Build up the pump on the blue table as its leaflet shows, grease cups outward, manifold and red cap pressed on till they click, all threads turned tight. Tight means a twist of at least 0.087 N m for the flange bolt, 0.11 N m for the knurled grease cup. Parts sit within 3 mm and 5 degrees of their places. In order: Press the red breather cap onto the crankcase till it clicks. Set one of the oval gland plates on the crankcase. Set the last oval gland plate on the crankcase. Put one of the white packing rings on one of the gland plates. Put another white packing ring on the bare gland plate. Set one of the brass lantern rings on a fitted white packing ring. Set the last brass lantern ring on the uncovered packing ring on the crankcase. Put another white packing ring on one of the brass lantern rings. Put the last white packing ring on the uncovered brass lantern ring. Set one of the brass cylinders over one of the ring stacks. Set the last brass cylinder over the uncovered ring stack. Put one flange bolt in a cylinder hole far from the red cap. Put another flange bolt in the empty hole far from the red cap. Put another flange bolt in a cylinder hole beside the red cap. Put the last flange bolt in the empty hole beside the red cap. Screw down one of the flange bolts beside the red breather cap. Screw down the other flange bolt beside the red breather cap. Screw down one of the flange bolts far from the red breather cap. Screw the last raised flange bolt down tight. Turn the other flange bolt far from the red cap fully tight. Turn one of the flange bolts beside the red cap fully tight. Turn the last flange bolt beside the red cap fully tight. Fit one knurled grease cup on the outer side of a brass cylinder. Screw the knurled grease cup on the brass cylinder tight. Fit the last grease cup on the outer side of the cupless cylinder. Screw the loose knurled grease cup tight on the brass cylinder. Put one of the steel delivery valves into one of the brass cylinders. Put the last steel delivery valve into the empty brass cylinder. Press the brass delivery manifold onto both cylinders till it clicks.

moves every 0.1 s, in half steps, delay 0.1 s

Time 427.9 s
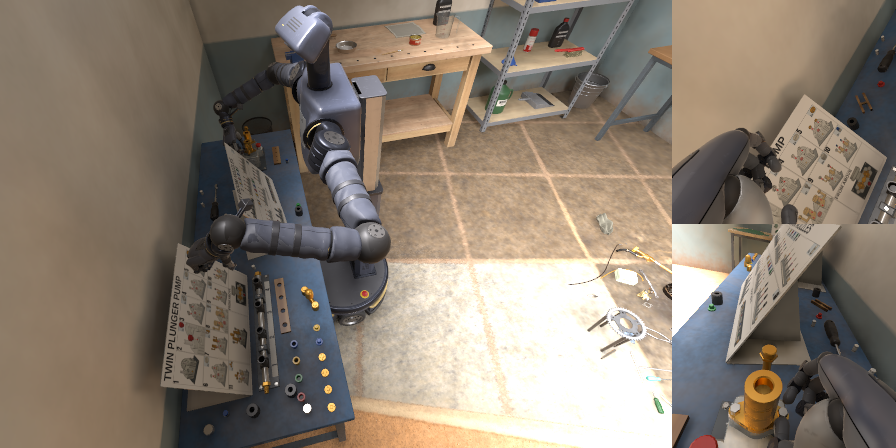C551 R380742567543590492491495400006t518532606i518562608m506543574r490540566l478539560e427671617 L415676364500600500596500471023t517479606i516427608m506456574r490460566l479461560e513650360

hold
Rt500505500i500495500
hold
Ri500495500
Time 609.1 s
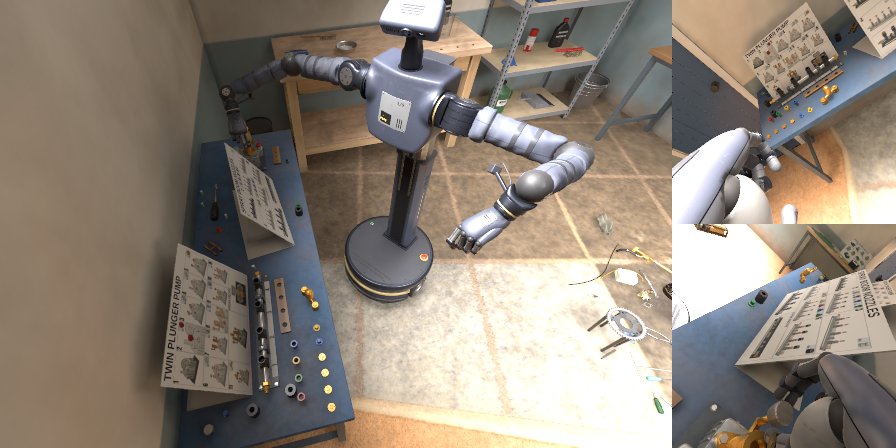C551 R388724560500600499547499412030t515525624i523570625m506569625r490540566l478540558e445663600 L578676375500600500595500532023t517479606i516427608m506456574r490460566l479461560e660650428

R502500498502426500500
R502498498502434500500
R500498500502450500500
R500498500502468500500
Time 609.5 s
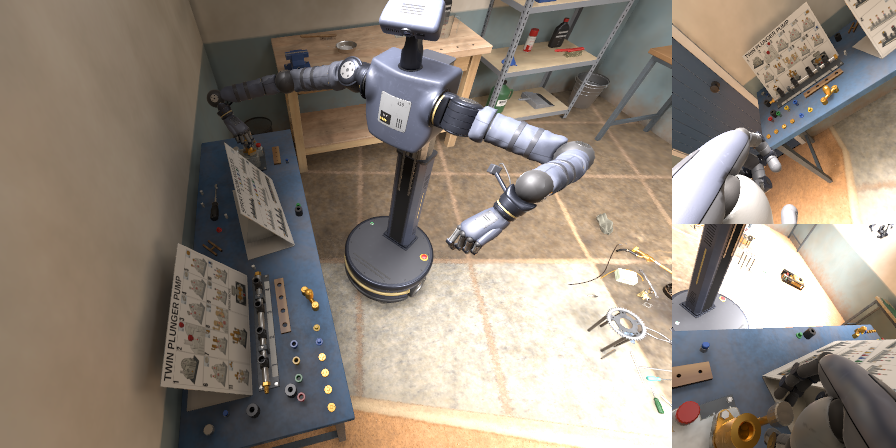C551 R388724560500600499584500446030t515525624i523570625m506569625r490540566l478539559e439668586 L578676375500600500595500532023t517479606i516427608m506456574r490460566l479461560e660650428

R500498500500484500500
R500500500
hold
hold
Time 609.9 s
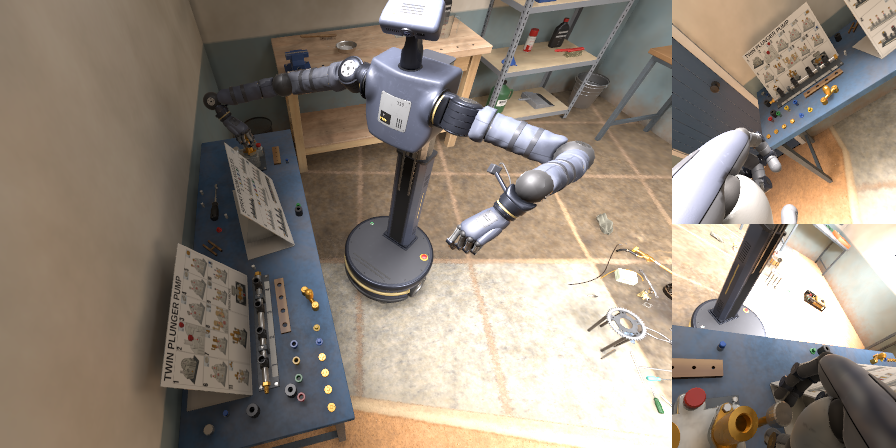C551 R388724560500600499590500456030t515525624i523570625m506569625r490540566l478539559e438668584 L578676375500600500595500532023t517479606i516427608m506456574r490460566l479461560e660650428

Rt500502500i500497500m500496500
Rt500510500i500489500m500489500
hold
Rt500501500i500501500m500500499
Rt501507498i499501499m499498498r500500498l501500499
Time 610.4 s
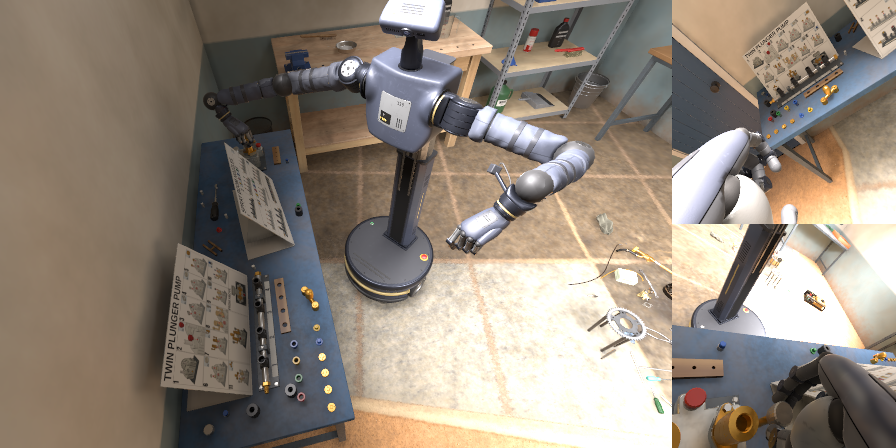C551 R388724560500600499590500456020t515529625i524563626m507563626r490540566l478539559e438668584 L578676375500600500595500532023t517479606i516427608m506456574r490460566l479461560e660650428

Rt502515495i499497498m499494496r500500497l501500497
Rt501508497i500498499m500496498
Rt500505498r500500497
R502498500500502500500t500507498i500497499m500495498r500500497l500500498
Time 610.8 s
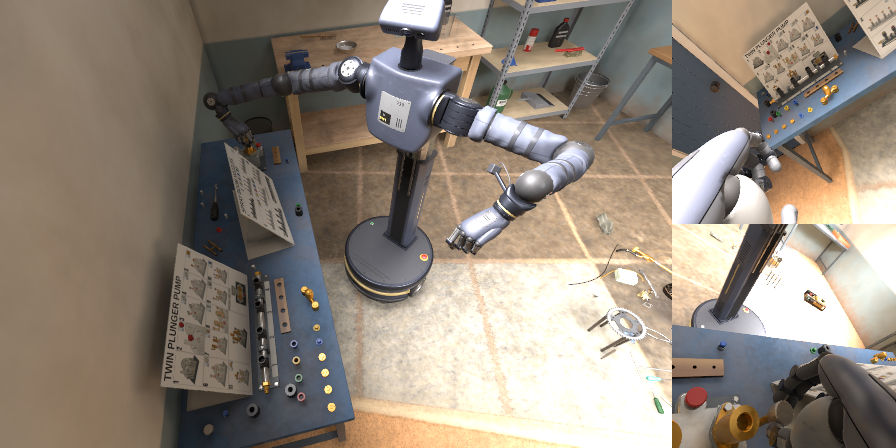C551 R387724560500600499590500456020t515530623i524565625m506564625r490540563l479540556e438668584 L578676375500600500595500532023t517479606i516427608m506456574r490460566l479461560e660650428

R502498500500512500500t501510497l501500498
R500498500500522500500i499497499r500500497l501501498
R500498500500526500500t501512497i499496499m500493498r500500497l500501498
R502498500500524500500l500500498
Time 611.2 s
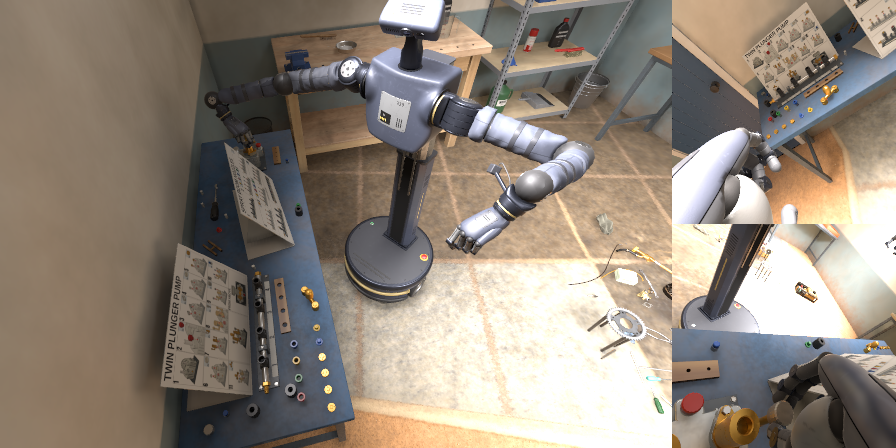C551 R387724560500600500583500444019t514530623i523564624m506564625r491540560l479540554e439668587 L578676375500600500595500532023t517479606i516427608m506456574r490460566l479461560e660650428

R502498500500516500500t503514497i499494499m500492498r500501497l500500498
Rt504516496m499491497l500501498
Rt505519494i499494498m499490496
Rr499501499
R500500500500502500500t505520494i499492498m500488496
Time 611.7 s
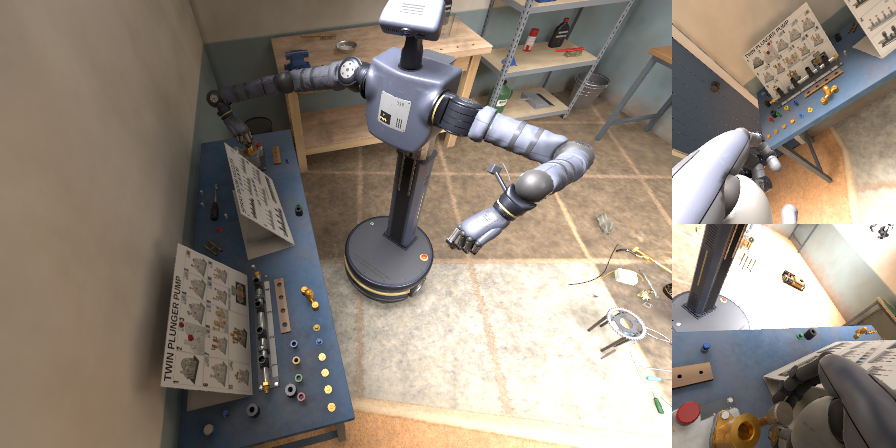C551 R388724560500600500579500439018t513530624i523563624m506564625r491541557l479541551e440668589 L578676375500600500595500532023t517479606i516427608m506456574r490460566l479461560e660650428

R500500500500516500500r499502499
R500500500500528500500
R500500500500522500500
Rt506521493
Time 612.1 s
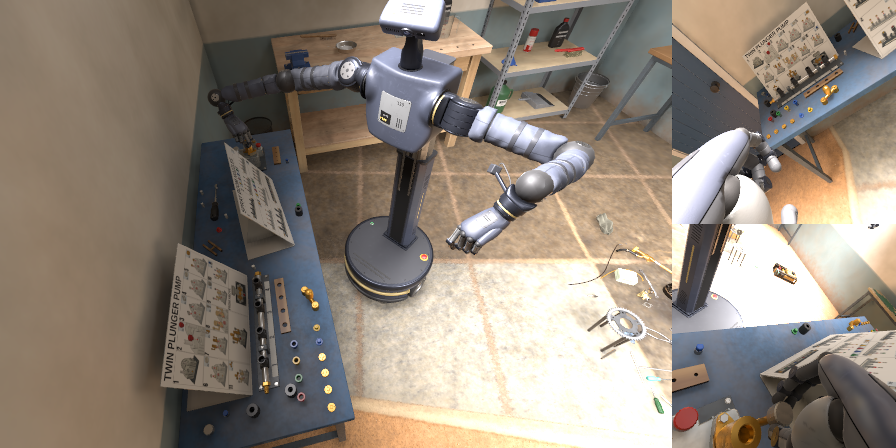C551 R388724560500600500571500429018t512530624i524562625m507564626r490543556l478541551e442668593 L578676375500600500595500532023t517479606i516427608m506456574r490460566l479461560e660650428

R500500500
hold
R500500500500504500500t508521493
R500500500500518500500e508486521
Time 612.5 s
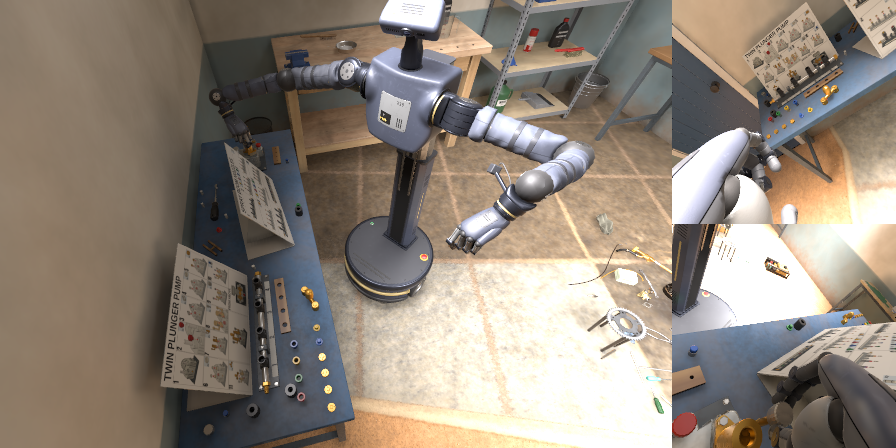C551 R388724560501600500570499428018t512530624i524562625m507564626r490543556l478541551e442667593 L578676375500600500595500532023t517479606i516427608m506456574r490460566l479461560e660650428

R500500500500528500500
R500500500500522500500
hold
R500500500t509521493m498488495
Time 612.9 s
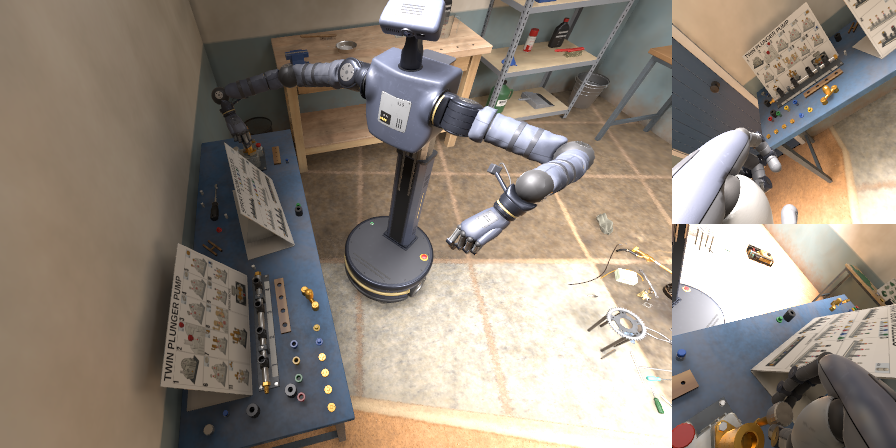C551 R388724560501600500559499419018t513530624i524562625m507564626r490543556l478541551e444665597 L578676375500600500595500532023t517479606i516427608m506456574r490460566l479461560e660650428

hold
R500500500500504500500
R500500502500518500500
R502500502500528500500
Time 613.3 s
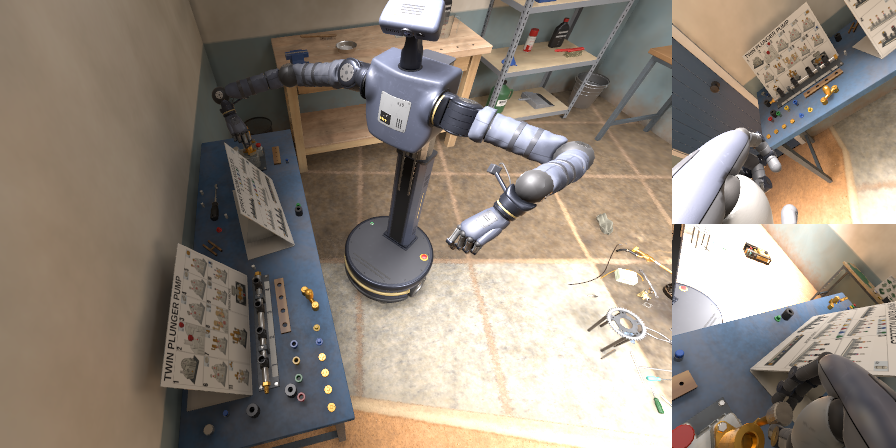C551 R388724560501600500557499418017t513530624i524562625m505563625r490543556l478541551e444664599 L578676375500600500595500532023t517479606i516427608m506456574r490460566l479461560e660650428

R502500500500522500500t510521492i498492497
hold
hold
hold
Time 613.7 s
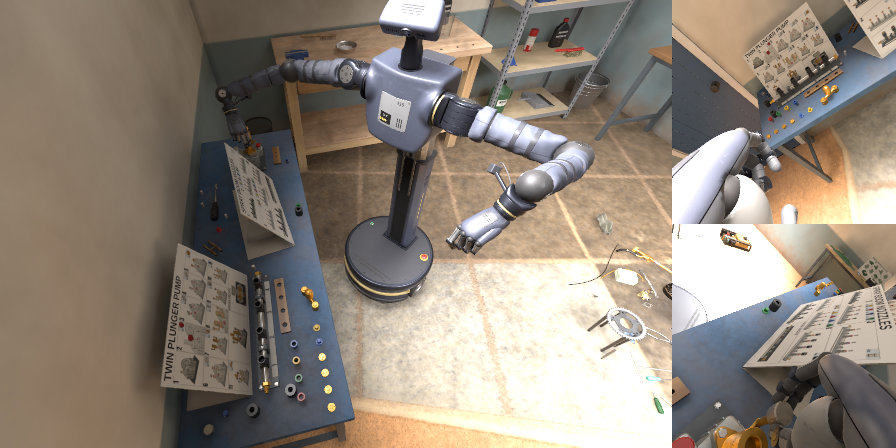C551 R388724560500600500547499412017t513531624i524562625m505563625r490543556l478541551e446662602 L578676375500600500595500532023t517479606i516427608m506456574r490460566l479461560e660650428

R502500500500518500500
R502500500500530500500
R502498502500524500500
Rt512521493
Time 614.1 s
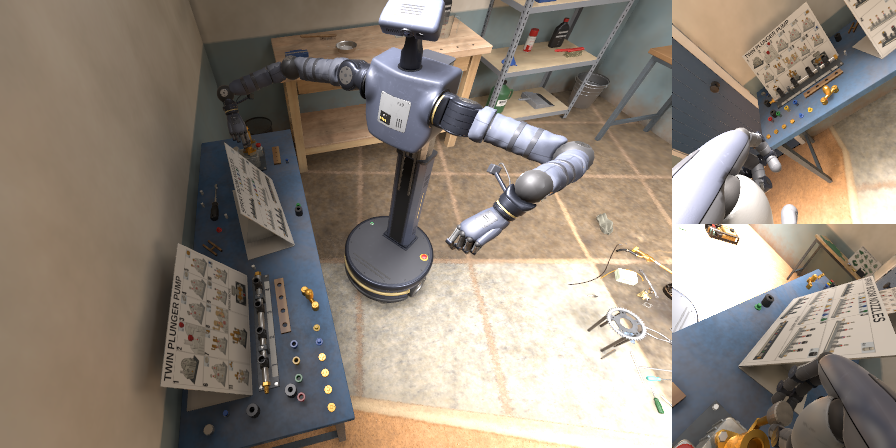C551 R388724560500600500536499407017t512531623i524562624m505563625r490543556l478541551e447657605 L578676375500600500595500532023t517479606i516427608m506456574r490460566l479461560e660650428

R500500500
hold
Rt505515495i498494498m500491496
Rt501505499i499498500m500497499
Rt499499500i500501500m500501500
Rt500498500i500502500m500502500
Rt500497500i500503500m500503500
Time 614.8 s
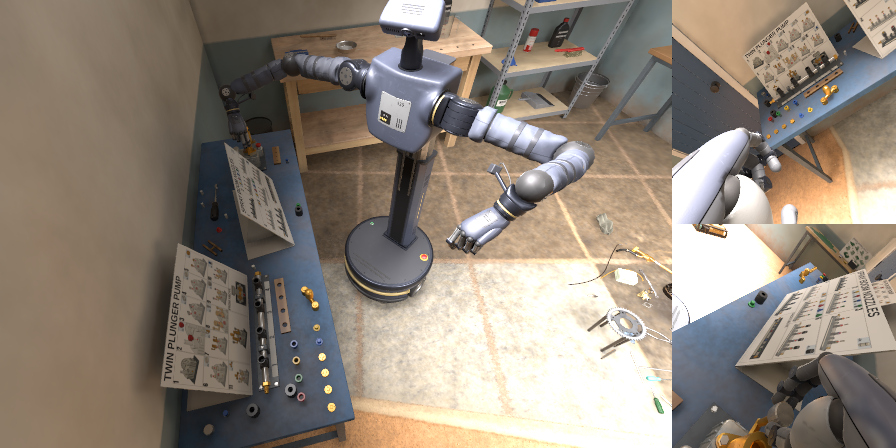C551 R388724560500600499534499406020t517529624i524563625m505565626r490543556l478541551e448657605 L578676375500600500595500532023t517479606i516427608m506456574r490460566l479461560e660650428

Rt500496500i500504500m500504500
hold
Rm500503500r500499502l500499502
Rt499498500i500502500r500499504l501497503
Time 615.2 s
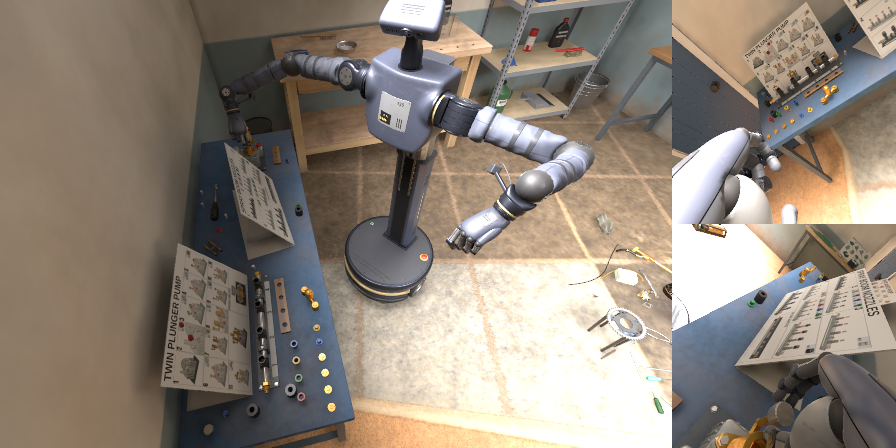C551 R388724560501600499533499406027t517525624i524567625m505569626r490543556l478541551e448657605 L578676375500600500595500532023t517479606i516427608m506456574r490460566l479461560e660650428

Rm501501500r500497505l500498505
R498500500500498500500r500499506
R498500500500482500500i500501501l500500502
R500500500500462502500r500501503l501500502
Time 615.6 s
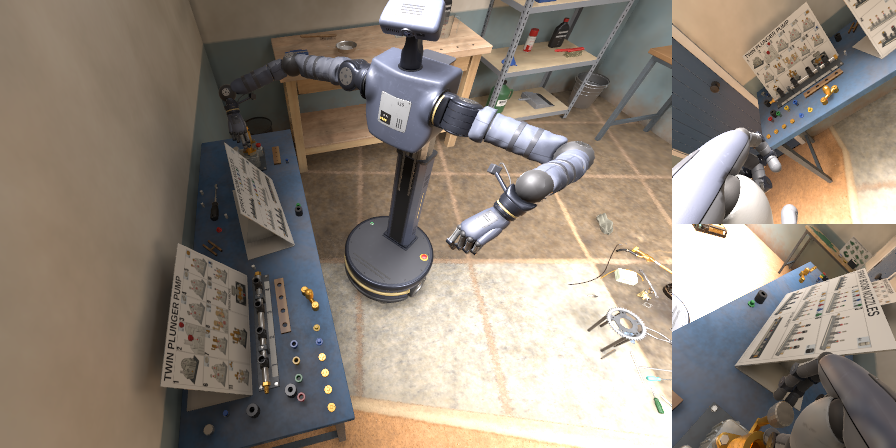C551 R388724560500600500535500406030t516524624i524569625m506570626r490540562l478539556e447659604 L578676375500600500595500532023t517479606i516427608m506456574r490460566l479461560e660650428

R500500498500444502500r500500502
R500500498502432500500r500500502l501500502
R500500498502430500500l500500502
R500500498502438500500
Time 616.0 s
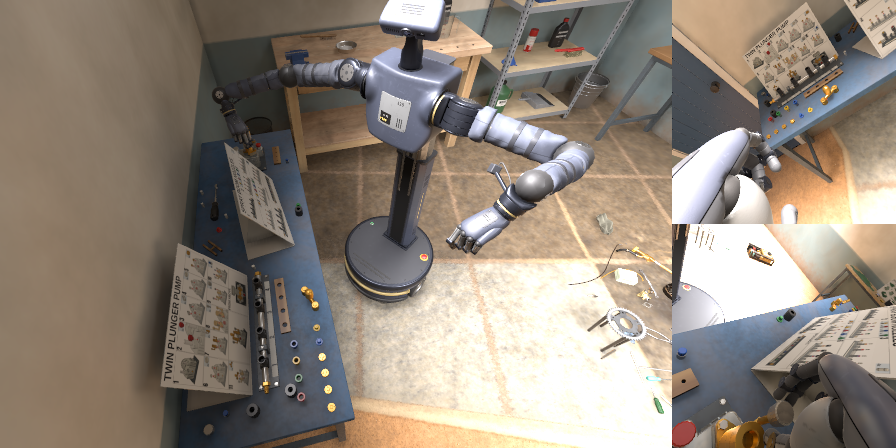C551 R388724560500600499571500429031t516524624i524570626m506570626r490540565l479539558e441668591 L578676375500600500595500532023t517479606i516427608m506456574r490460566l479461560e660650428

R500498500502454500500
R500498500500470500500
R500500502500486500500
hold
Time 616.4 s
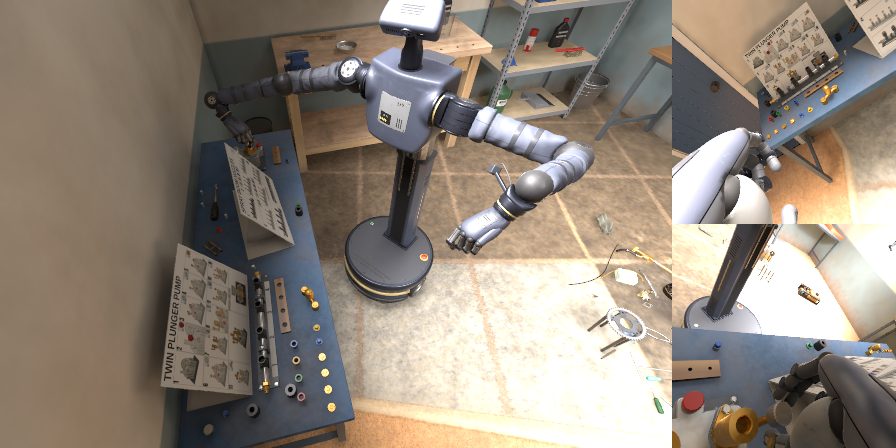C551 R387724560500600499588500453031t516524624i524570626m506570626r490541566l478539559e438669585 L578676375500600500595500532023t517479606i516427608m506456574r490460566l479461560e660650428

hold
hold
Rt499507501i500490500m500491500
Rt499510501i500489500m500488500
Rt500510500i500493499m500494499
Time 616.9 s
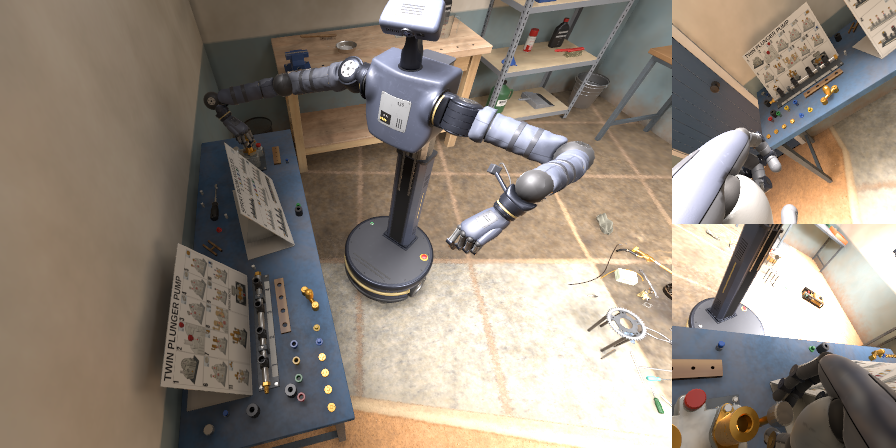C551 R388724560500600500589500453020t515529625i524564626m506564626r490541566l478539559e438669585 L578676375500600500595500532023t517479606i516427608m506456574r490460566l479461560e660650428

R500500500t500501500i500496499
Rt501509497i499493498m500495497r500500499l501500499
Rt502516494i498490497m500490496r500500497l501500497
Rt502519493i498489496m500489496
Rt501515495i498490497m500491497r500500497l501500497
Ri498491497r500500497l501501498
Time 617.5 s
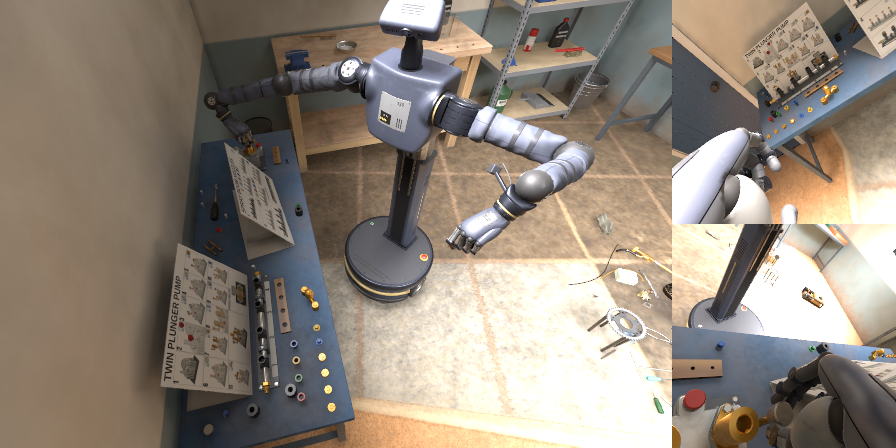C551 R388724560500600500588500453017t515530624i525562626m507563626r490540563l479539556e439669585 L578676375500600500595500532023t517479606i516427608m506456574r490460566l479461560e660650428

Rl501501498
R500498500500506500500r500500497l500500498
R500498500500518500500
R500498500500526500500r500501497l500500498
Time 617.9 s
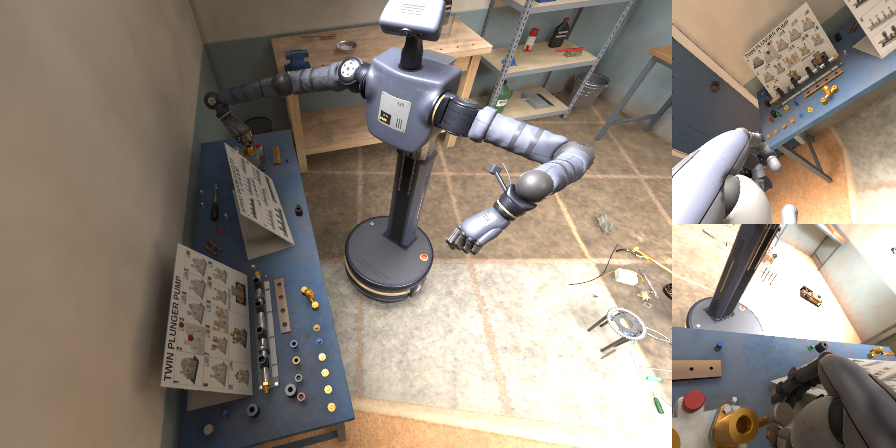C551 R388724560500600500586500448018t514530624i524562626m507563626r490540560l479539554e439669586 L578676375500600500595500532023t517479606i516427608m506456574r490460566l479461560e660650428

R500498500500526500500t503516495m499491496l500501498
R498498500500520500500t504518495i498490497m499489496r500501498
Rt506520494i498489497m499488495r500501498l500501499
Rt507521493i498489496l500501499
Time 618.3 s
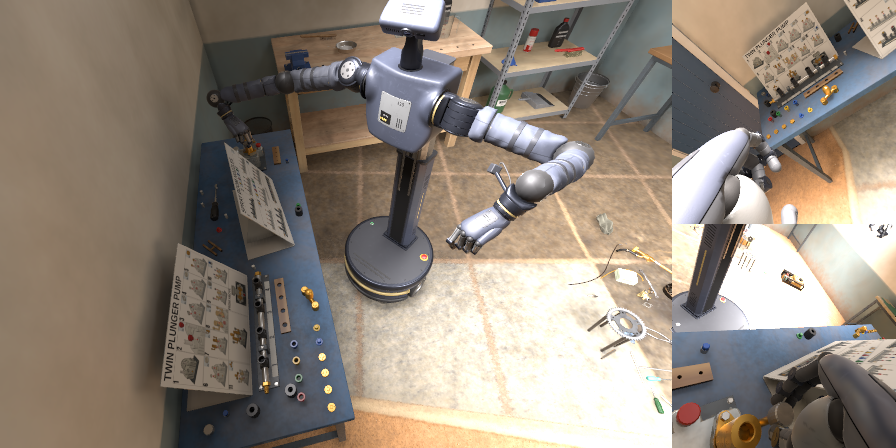C551 R388724560500600500578500437017t512530624i524561626m507564626r490542557l479540552e441669589 L578676375500600500595500532023t517479606i516427608m506456574r490460566l479461560e660650428

Rm499487494r499501499
Ri497489496r499501499l500501499
R500500500500510500500
R500500500500524500500
R500498500500526500500e510486529
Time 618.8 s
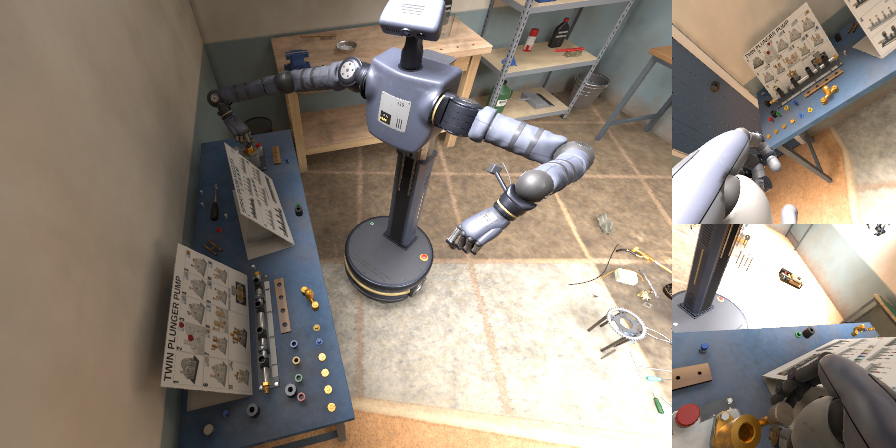C551 R388724560501600500575500434017t512530624i524561625m506564626r490543556l478542551e442668592 L578676375500600500595500532023t517479606i516427608m506456574r490460566l479461560e660650428

R498498500500516500500t509521493
hold
R498498498t511521493
hold
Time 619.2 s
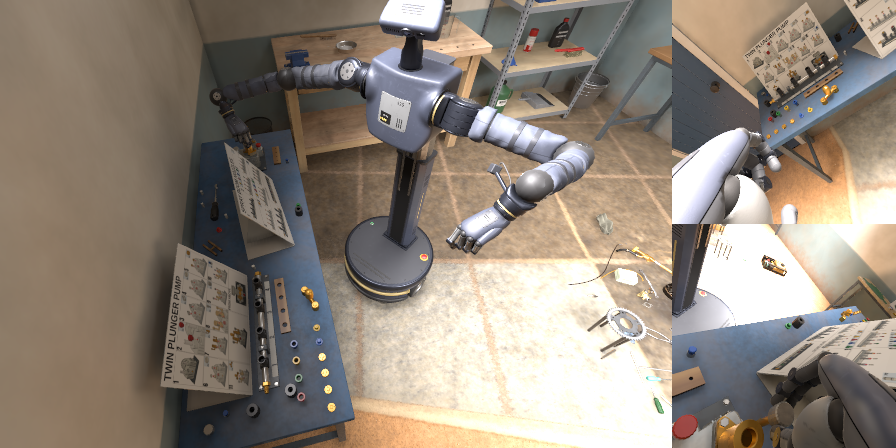C551 R388724560501600500568500427017t511530624i524561625m506564626r490543556l478542550e442667594 L578676375500600500595500532023t517479606i516427608m506456574r490460566l479461560e660650428

R498498498498510502500
R500498498500524502500t512522493
R500498500500526500500
R498498498498516500500
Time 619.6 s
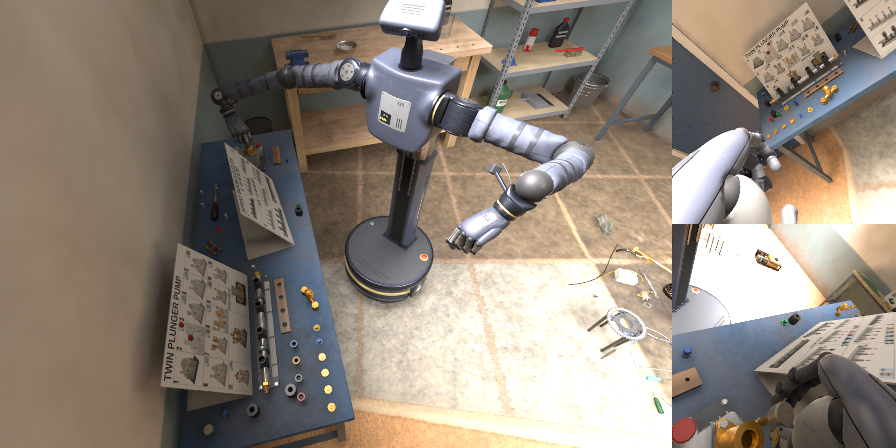C551 R388724560500600500560500420016t514530624i524560625m506564626r490543556l478542550e444665598 L578676375500600500595500532023t517479606i516427608m506456574r490460566l479461560e660650428

hold
hold
R498500498500516500500
R498500498500532500500
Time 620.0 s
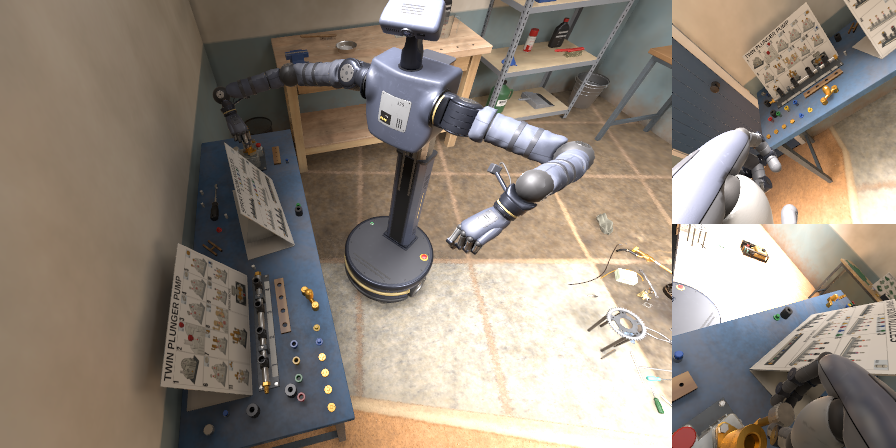C551 R388724560500600500556500417016t514531624i524560625m506564626r490543556l478542550e445664599 L578676375500600500595500532023t517479606i516427608m506456574r490460566l479461560e660650428

R498498498500540500500
R496498499500538502500t503519493m499485494
R492498500498524502500t496514495
R490498500498510502500t493512495i499492497m500487495
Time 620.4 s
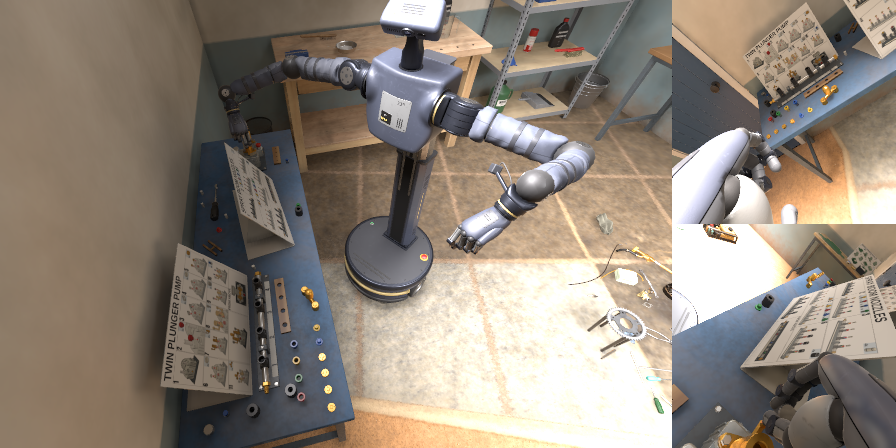C551 R389724560501600500534500406003t525542621i523556624m506564626r490543556l478542550e448657606 L579676375500600500595500532023t517479606i516427608m506456574r490460566l479461560e660650428

Rm500487495
hold
R496502501500500500500t492510496
Ri498493498
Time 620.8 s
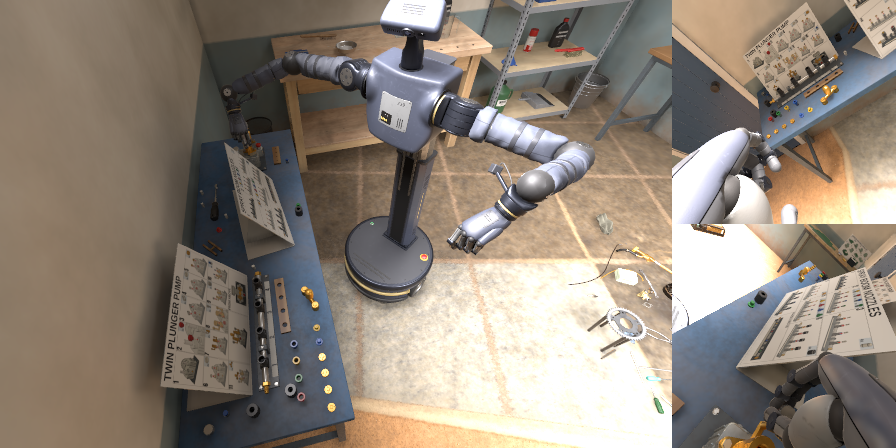C551 R389724560501600500532500405002t525542621i524555624m506563626r490543556l478542550e448656606 L579676375500600500595500532023t517479606i516427608m506456574r490460566l479461560e660650428

hold
hold
R498502500500500500500t493512496i499494498m499487495
hold
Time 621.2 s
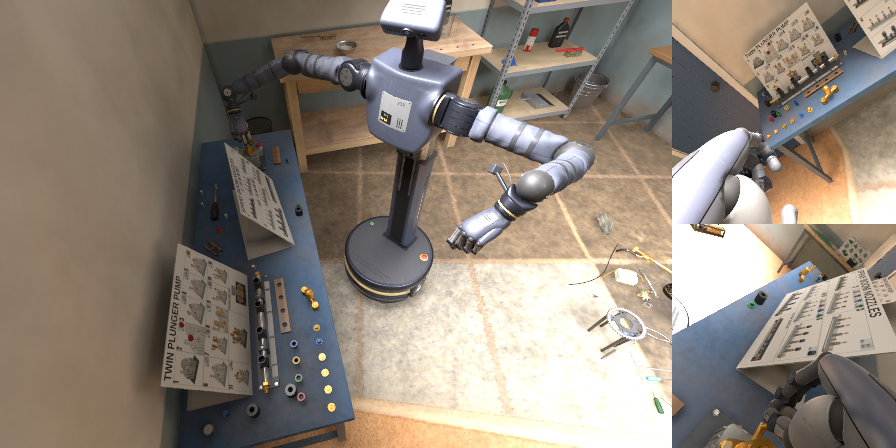C551 R390724560501600500532499405002t524541622i523553624m506562625r490543556l478542550e448656606 L579676375500600500595500532023t517479606i516427608m506456574r490460566l479461560e660650428

hold
Ri498494497m500487495
R498502500500500500500
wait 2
L498500500
hold
Rt494511495i500496498m500489495r500500501l500500501
Rt493500499i501504500m501497497r500499502l501499503
Rt491487502i501514502m501506499r500498506l501498506
